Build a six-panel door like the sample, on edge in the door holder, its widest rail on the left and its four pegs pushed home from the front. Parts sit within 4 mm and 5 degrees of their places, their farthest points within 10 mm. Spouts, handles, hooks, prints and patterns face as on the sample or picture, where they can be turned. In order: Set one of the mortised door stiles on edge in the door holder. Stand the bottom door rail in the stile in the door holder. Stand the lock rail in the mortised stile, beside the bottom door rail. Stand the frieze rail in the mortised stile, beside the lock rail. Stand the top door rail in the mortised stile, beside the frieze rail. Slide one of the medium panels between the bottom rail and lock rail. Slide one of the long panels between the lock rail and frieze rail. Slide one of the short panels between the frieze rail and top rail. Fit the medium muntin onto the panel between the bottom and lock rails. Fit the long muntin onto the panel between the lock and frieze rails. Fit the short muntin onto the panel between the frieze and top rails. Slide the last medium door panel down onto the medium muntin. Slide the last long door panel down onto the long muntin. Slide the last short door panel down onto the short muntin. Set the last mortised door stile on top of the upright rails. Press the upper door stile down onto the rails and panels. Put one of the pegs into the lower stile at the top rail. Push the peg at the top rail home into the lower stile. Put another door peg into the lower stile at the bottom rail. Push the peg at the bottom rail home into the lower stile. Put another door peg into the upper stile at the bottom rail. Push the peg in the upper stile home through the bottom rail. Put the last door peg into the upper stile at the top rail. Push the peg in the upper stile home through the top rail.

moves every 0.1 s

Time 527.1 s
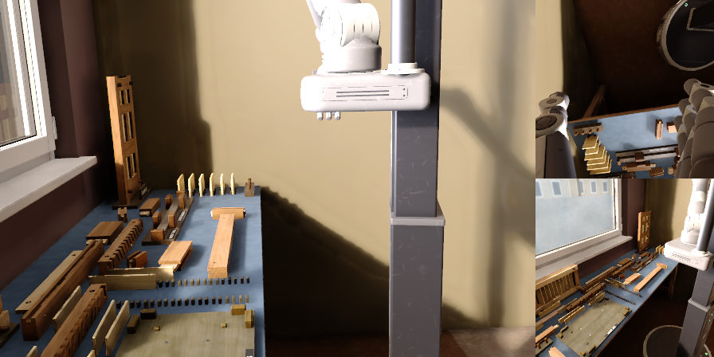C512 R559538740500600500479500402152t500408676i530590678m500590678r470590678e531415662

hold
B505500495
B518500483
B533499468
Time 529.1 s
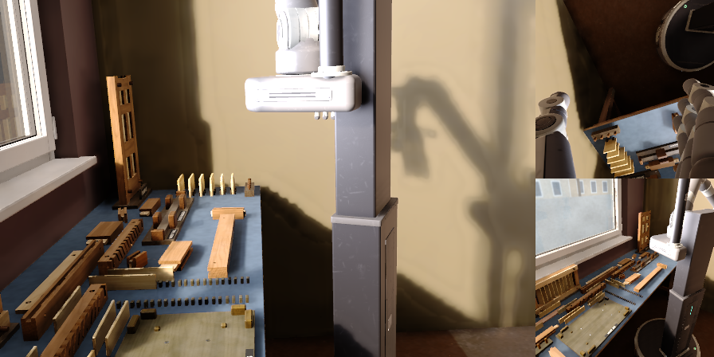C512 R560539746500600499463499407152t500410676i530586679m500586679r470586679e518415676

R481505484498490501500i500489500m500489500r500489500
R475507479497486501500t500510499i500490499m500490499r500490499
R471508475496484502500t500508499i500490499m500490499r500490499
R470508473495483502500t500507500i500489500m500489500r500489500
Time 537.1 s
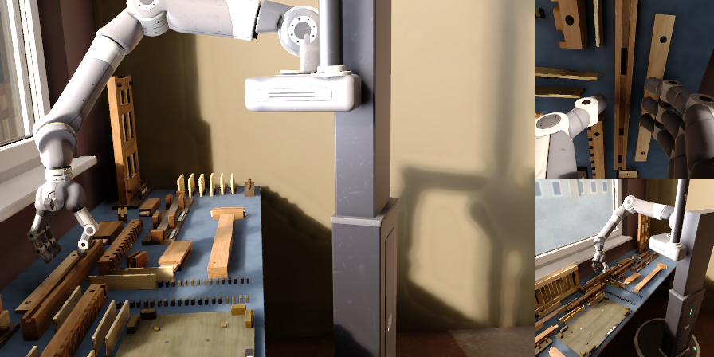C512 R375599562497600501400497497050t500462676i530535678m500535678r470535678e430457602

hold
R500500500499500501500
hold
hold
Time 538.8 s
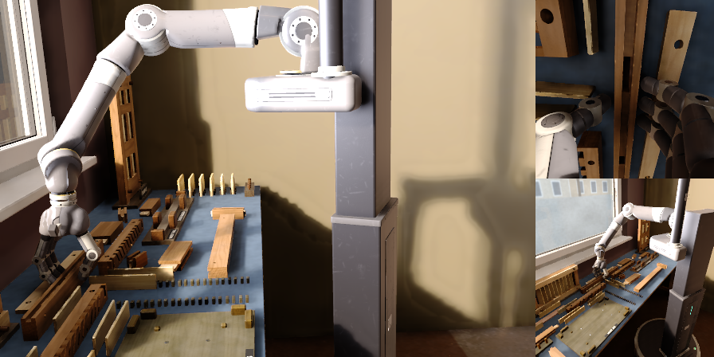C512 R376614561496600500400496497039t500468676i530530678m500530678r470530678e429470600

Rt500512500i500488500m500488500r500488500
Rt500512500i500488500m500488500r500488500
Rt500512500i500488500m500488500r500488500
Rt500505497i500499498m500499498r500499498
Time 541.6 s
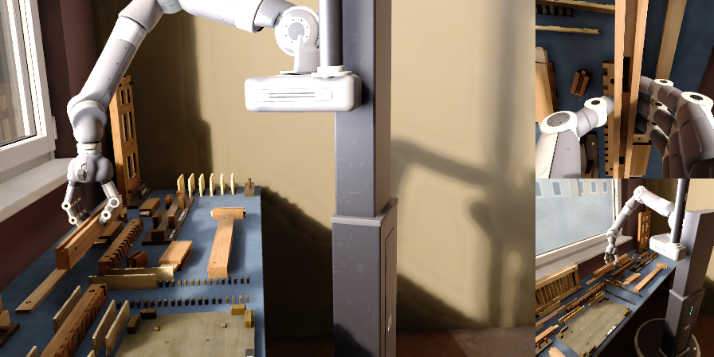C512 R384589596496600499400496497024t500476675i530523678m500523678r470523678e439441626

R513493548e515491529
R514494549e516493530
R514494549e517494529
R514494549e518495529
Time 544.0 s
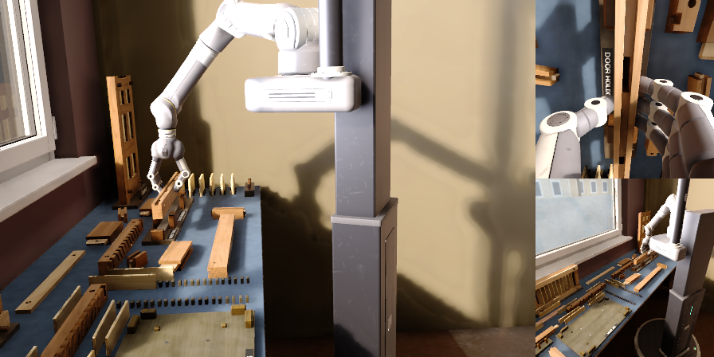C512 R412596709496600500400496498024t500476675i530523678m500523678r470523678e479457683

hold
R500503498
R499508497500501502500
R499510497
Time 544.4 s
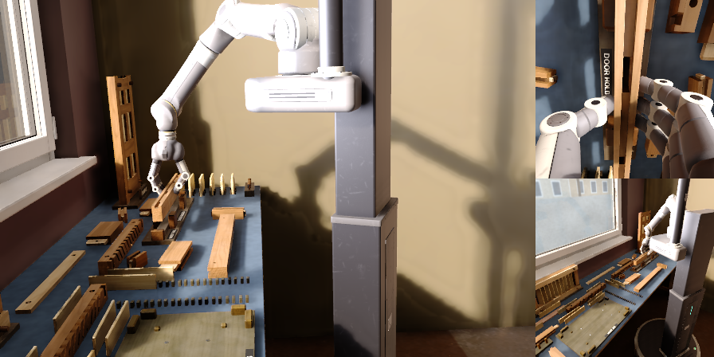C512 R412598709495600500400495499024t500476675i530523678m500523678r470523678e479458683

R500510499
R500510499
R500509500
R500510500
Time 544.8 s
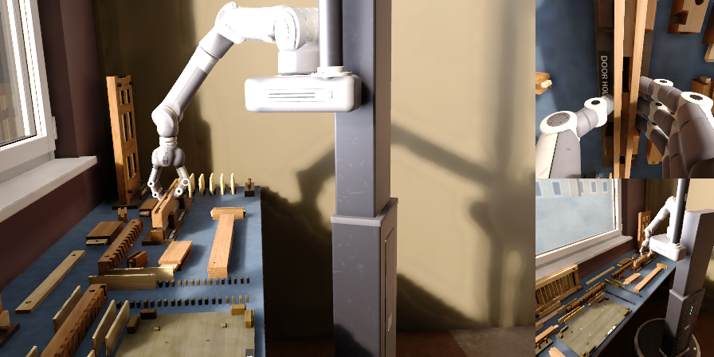C512 R412602708495600500400495499024t500476675i530523678m500523678r470523678e478461684

R500510500
R500508500
R500506500
R500505499
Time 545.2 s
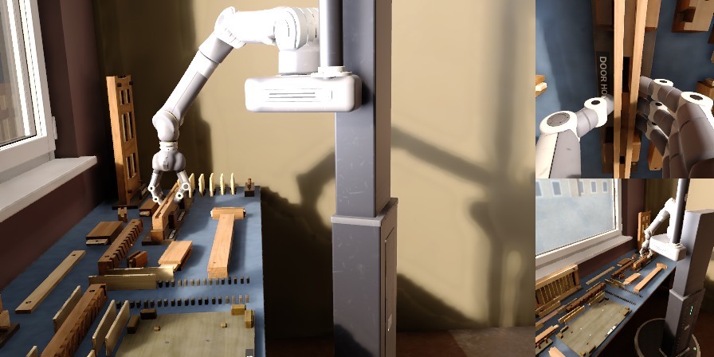C512 R412607708495600500400495499024t500476675i530523678m500523678r470523678e478465684

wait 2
R500500500t500517494i500491497m500490497r500490497
Rt500506498i500497499m500497499r500497499
Rt500499500i500501500m500501500r500501500
Rt500498500i500502500m500502500r500502500
Rt500497500i500503500m500503500r500503500
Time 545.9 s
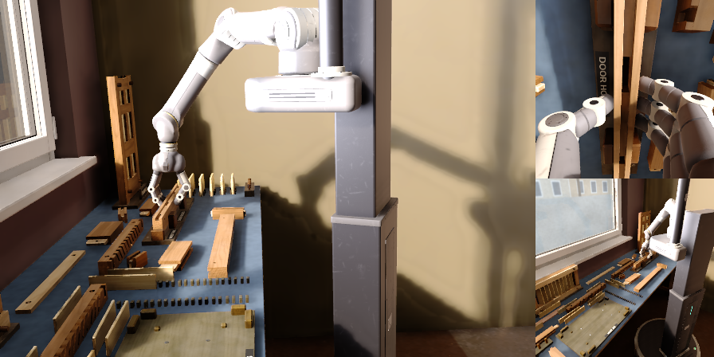C512 R411607708495600500400495499028t500473675i530525678m500525678r470525678e477465683

Rt500496500i500504500m500504500r500504500
Rt500494500i500505500m500505500r500505500
hold
Rt500497500
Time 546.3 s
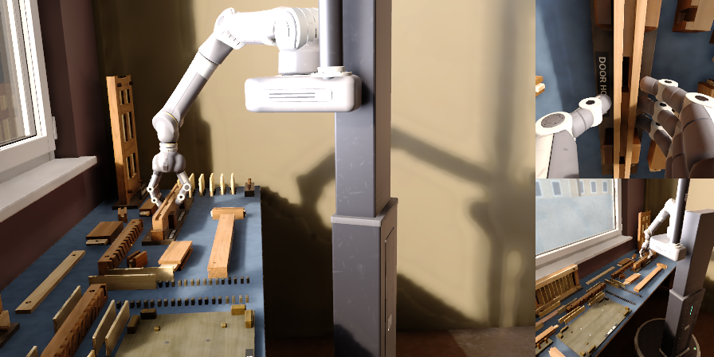C512 R411607708495600500400495499038t500468676i530529678m500530678r470530678e477465683

hold
R501499500i500501500
R501494500
R501487500
R501479500
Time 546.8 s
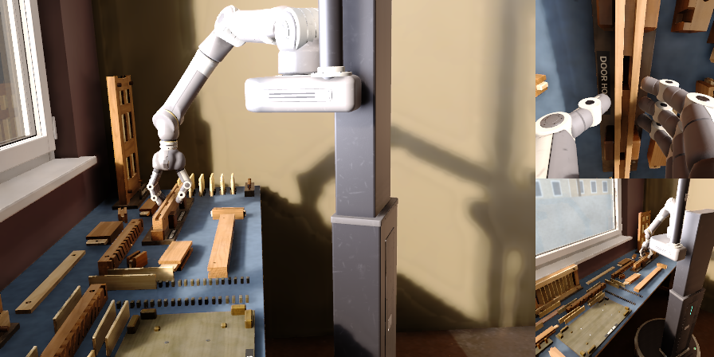C512 R412604709494600500400494499039t500468676i530530678m500530678r470531678e478463683

R501475499
R501478499e507484501
R501486500
R500493501
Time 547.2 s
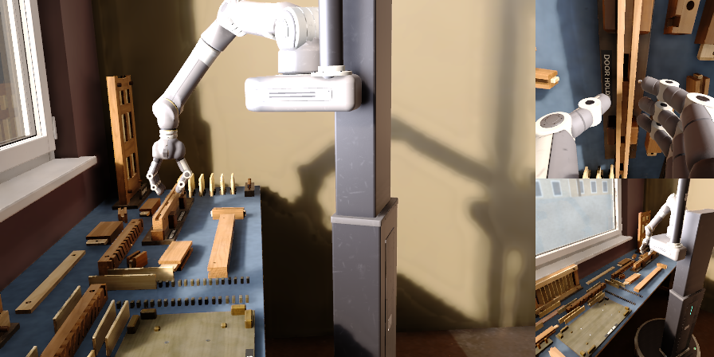C512 R412595708494600500400494499039t500468676i530531678m500530678r470531678e481455684

R500498500
hold
hold
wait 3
R500501500
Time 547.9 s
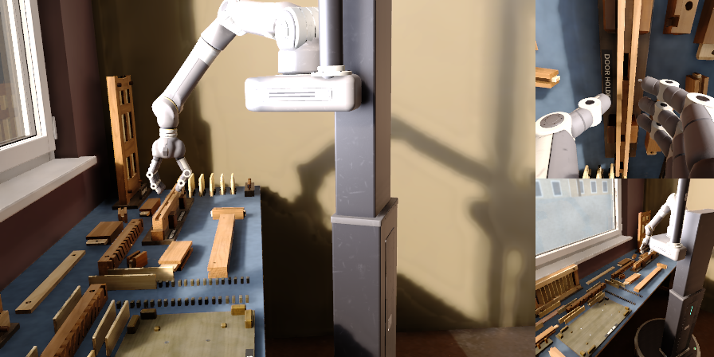C512 R412595708495600500400495499039t500468676i530531678m500530678r470531678e481455684

hold
hold
hold
R495497494500499500500t500491500i500508500m500509500r500508500
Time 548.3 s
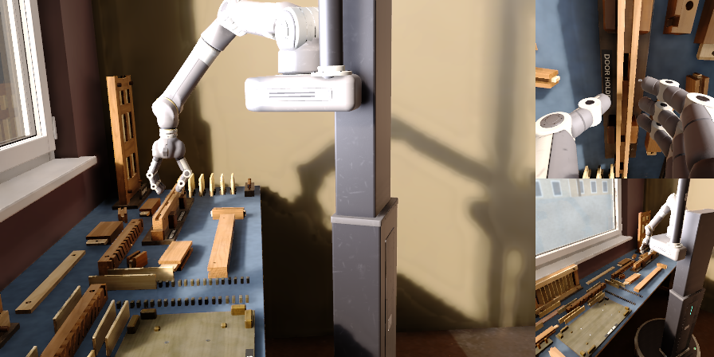C512 R412595708495600500400495499040t500467676i530531678m500530678r470531678e481455684

R489494486500498500500t500483500i500517500m500517500r500517500
R481492475499497499500t500476500i500524500m500524500r500524500
R475491467499496499500t500478500i500521500m500521500r500521500
R470493462499496499500i500514500
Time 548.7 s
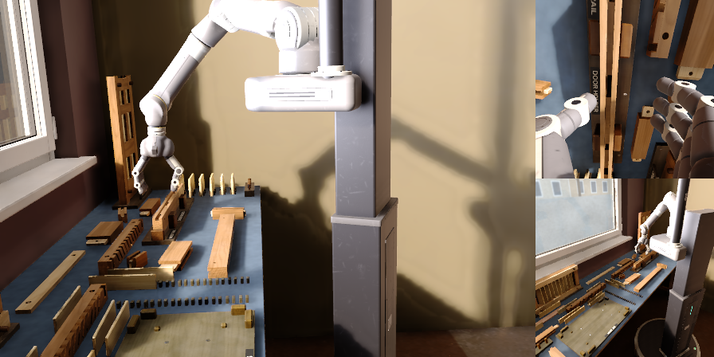C512 R403591696495600499400495494086t500445676i530554678m500554678r470554679e475452680

R468496459499497499500
R467500459500497499500e473504482
R466502459500497499500e473509482
R466505460500497499500r500501500
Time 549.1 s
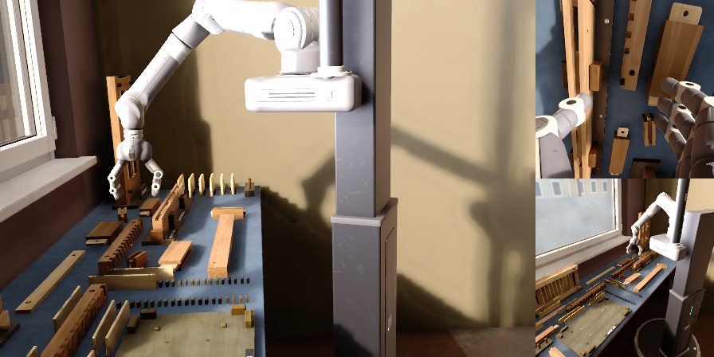C512 R389591677498600498401497489095t500440676i530558678m500558678r470558678e463454671

R465508461
R465511461500499500500
R465513463500499500500
R468515467501499500500
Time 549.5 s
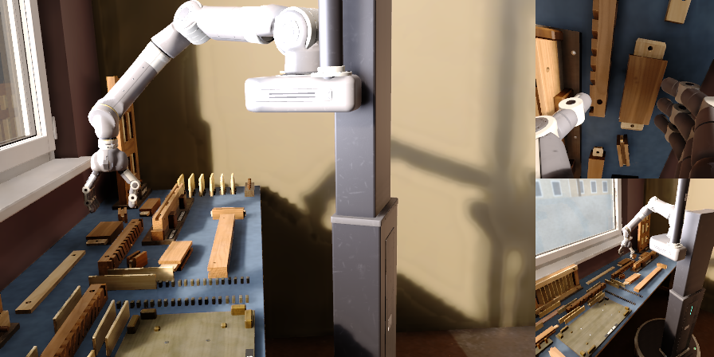C512 R374597660499600498401498487095t500440676i530558678m500558678r470558678e451461660

R472516472501500501500
R479513480
R487510488501500501500
R494505495
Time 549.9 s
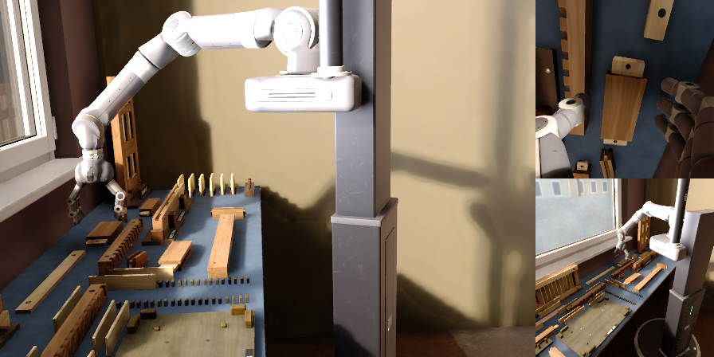C512 R366602651498600500401498487095t500440676i530558678m500558678r470558678e443470651

hold
hold
hold
hold
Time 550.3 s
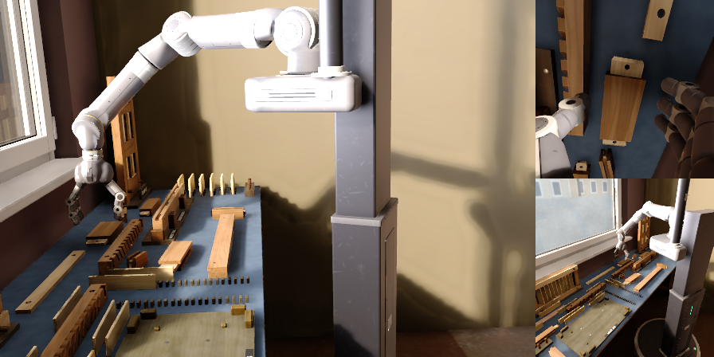C512 R366602652498600500401498487095t500440676i530558678m500558678r470558678e443470650

R501508500t500504500i500496500m500496500r500496500
R501517500t500505500m500495500
R500525500i500495500r500496500
R500526501500500501500i500495500m500496500r500495500e500524500
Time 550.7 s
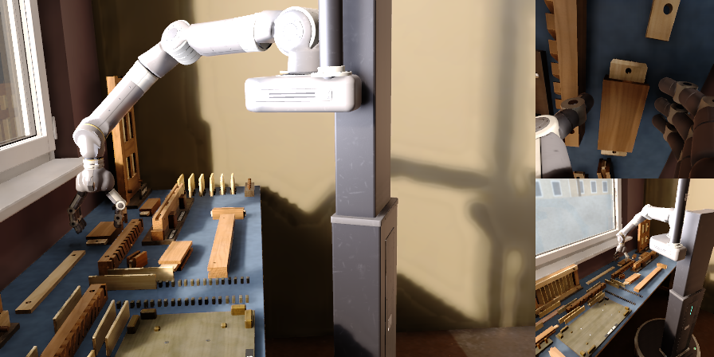C512 R366611651498600500401498487087t500444676i530554678m500554678r470555678e442476649

R501523501t500502500m500497500
R500518501t500503500i500499500m500498500r500499500
R499515499t500511500i500496500m500495500r500496500
R500513499t500503500i500498500m500498500r500498500
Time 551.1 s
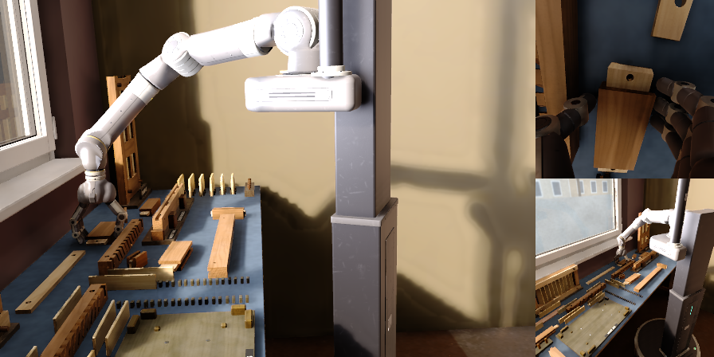C512 R366619652497600500401497487078t500449676i530551678m500550678r470551678e442484649

R500507500t500499500i500499500m500500499r500499500
R501502500t500497500i500501500m500502500r500501500
Rt500497500
hold
Rt500504500i500496500m500495500r500496500
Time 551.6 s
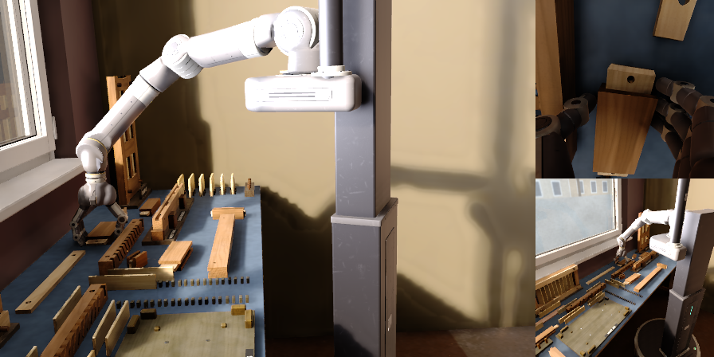C512 R366620652497600500401497487081t500447676i530551678m500551678r470551678e442486648

Rt500512500i500488500m500488500r500488500
Rm500488500
Rt500501500i500501500m500501500r500501500
Rt500509498i500500499m500496499r500500499
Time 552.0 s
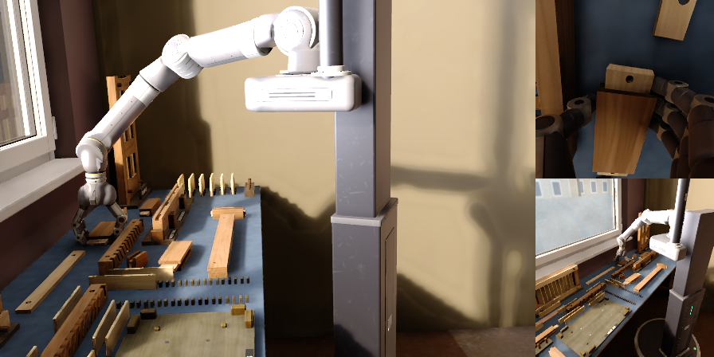C512 R366620652497600500401497487071t500451676i530543679m500546679r470544679e442486648

Rt500519496i500495498m500491498r500495498
Rt500523495i500490498m500487498r500490498
Rr500490499
Rt500525495i500487498m500482498r500486498
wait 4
R500498500
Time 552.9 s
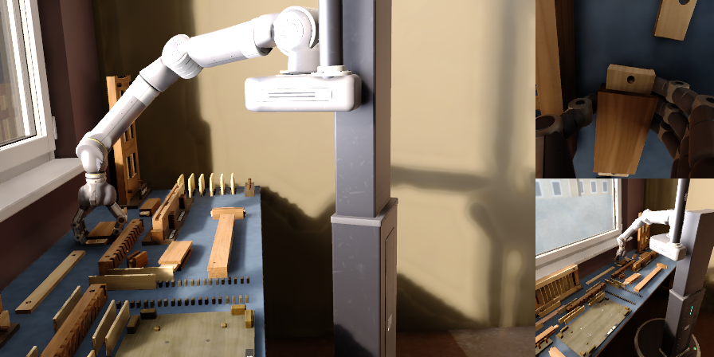C512 R366620652497600500401497487069t500454675i530543678m500546678r470544678e442486648

hold
hold
R500500500
hold
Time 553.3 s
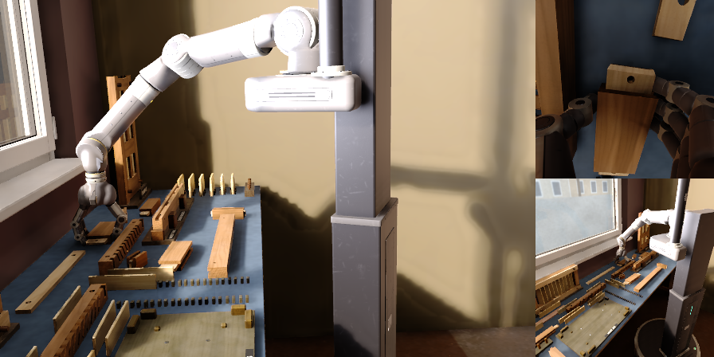C512 R366620652497600500401497487069t500454675i530543678m500546678r470543678e442486648

R500498500
R500491500
R500482500
R500470500500501501500
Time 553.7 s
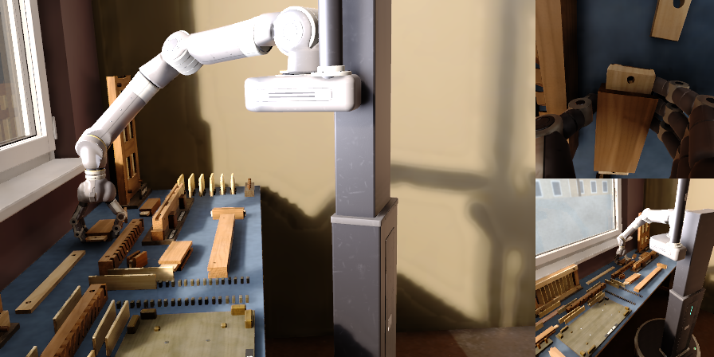C512 R366616651497600500401497487069t500454675i530543677m500546678r470543678e443482649

R500460501500502502500
R500457502499506506500
R500461501498510509500e516456516
R501466502498512511500e517461515
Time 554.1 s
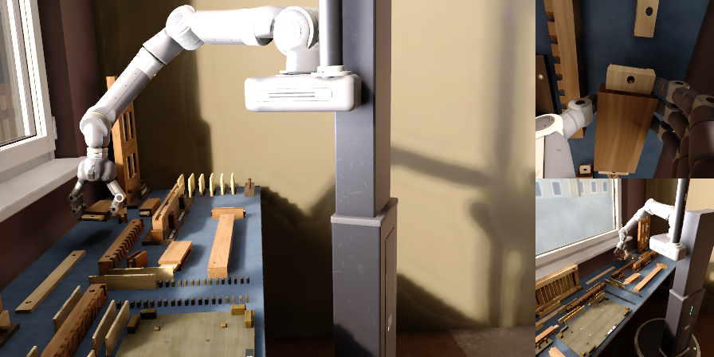C512 R365599652488599498401487496069t500454675i530543677m500546678r470543678e447463655

R501470501498513512500
R501472501498513512500
R502474501497512512500
R505476501496511512500
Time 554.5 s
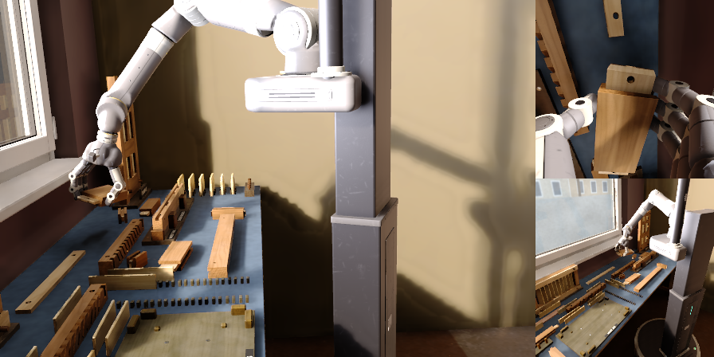C512 R365586652469595498406469517069t500454675i530543677m500546678r470543678e453447657

R508478502495511512500
R509480501495511512500
R510482500494511512500
R510483500494511512500
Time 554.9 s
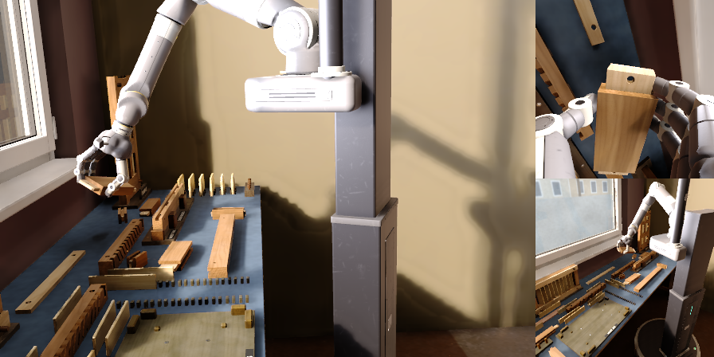C512 R369577653451587497418455536069t500454675i530543677m500546678r470543678e455433652

R511483502494511512500
R512483502493510512500e501485488
R513484502493510512500e506489498
R513485501493510512500
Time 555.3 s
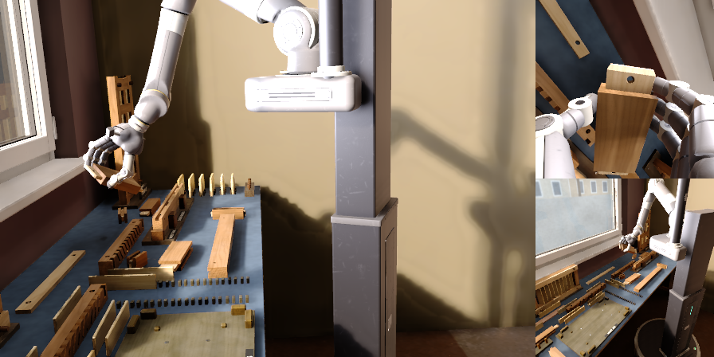C512 R374569654435576497435447554069t500454675i530543677m500546678r470543678e456426647

R514486501493509512500
R515487501492508512500
R516489501491508512500
R516489501490508513500
